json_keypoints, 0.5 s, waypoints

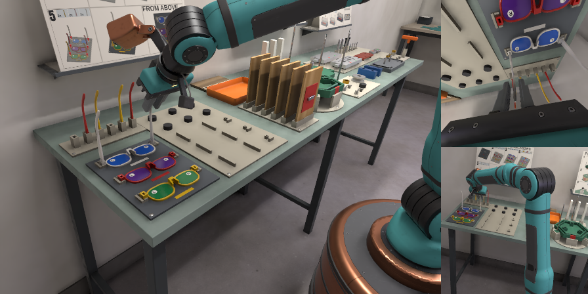R 841 -15 881, 46 -39 -80, 65 76 0, 19. Camera 669 657 1173, 0 -86 -51, -100 -4 6
{"arm": {"points": [786.3, 32.5, 977.0, 828.9, -29.3, 881.3, 854.0, 0.0, 881.4]}}

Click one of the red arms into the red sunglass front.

{"arm": {"points": [796.6, 13.5, 1038.4, 839.1, -48.3, 942.7, 864.2, -19.0, 942.7]}}
